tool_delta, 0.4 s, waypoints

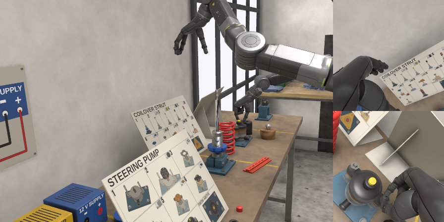R 384 456 1650, 1 100 0, -97 1 23, 3, tips 15 34 124, 17 61 125, 7 44 65, -10 41 58, -22 41 52. L 103 65 1317, 0 100 0, 88 0 -47, 96, tips 15 12 123, 21 -106 124, 4 -106 125, -13 -107 122, -28 -104 102. Base. Camera 567, -1 23 97, 100 5 0

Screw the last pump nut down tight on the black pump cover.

R500500500500500575497t502515495i501484494m500501497r500501499l500500498 L500500500500500500500 B500500500
